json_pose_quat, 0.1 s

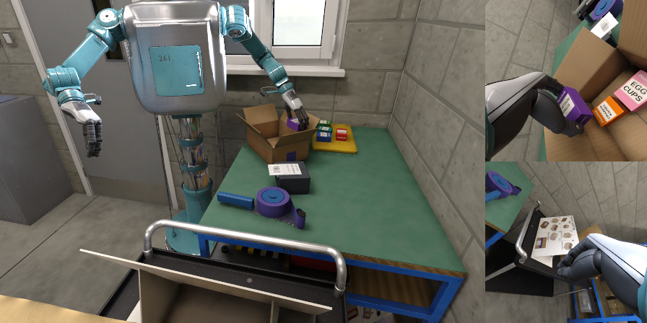R 584 -182 1092, 34 -3 -94, 66 71 22, 0, tips 15 41 124, 22 51 125, 5 50 125. L 186 486 983, -12 26 -96, -92 -38 1, 71, tips 15 -5 124, 21 -91 126, 4 -90 126. Base. Camera 1249 175 1409, -87 6 -49, 8 100 -3
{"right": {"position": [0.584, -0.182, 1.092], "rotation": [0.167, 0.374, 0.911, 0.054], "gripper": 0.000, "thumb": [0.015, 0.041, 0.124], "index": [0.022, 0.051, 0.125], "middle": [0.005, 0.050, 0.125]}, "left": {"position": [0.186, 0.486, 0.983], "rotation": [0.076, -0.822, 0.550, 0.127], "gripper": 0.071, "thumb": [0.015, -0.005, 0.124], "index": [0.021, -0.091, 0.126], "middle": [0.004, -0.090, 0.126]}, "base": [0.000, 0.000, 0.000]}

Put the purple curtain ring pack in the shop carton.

{"right": {"thumb": [0.015, 0.043, 0.124], "index": [0.021, 0.048, 0.124], "middle": [0.005, 0.049, 0.125]}, "left": {"position": [0.177, 0.478, 0.965], "rotation": [0.075, -0.806, 0.576, 0.108], "gripper": 0.056, "thumb": [0.015, -0.019, 0.124], "index": [0.021, -0.085, 0.126], "middle": [0.004, -0.082, 0.125]}}
